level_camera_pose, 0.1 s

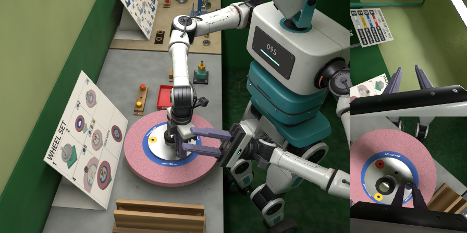R 25 977 785, 0 100 0, 42 0 -91, 23. L 47 740 637, -88 -43 -20, 38 -89 24, 45. Base. Camera 1102, 0 71 70, 100 -1 0
R506744446500600500542500409023 L512685409412457480538411524045 B500500500

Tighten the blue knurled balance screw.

R506744446500600500528500404000
